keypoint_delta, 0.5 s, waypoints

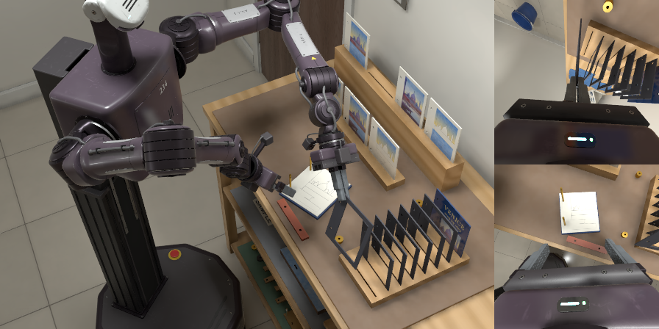R -11 1345 1139, 44 83 35, 72 -9 -68, 110. L 158 1284 1037, 18 64 -75, 84 29 45, 2. Base. Camera 1498, -4 74 67, 100 6 0

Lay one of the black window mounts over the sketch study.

R500500499 L492554652452446454471432462
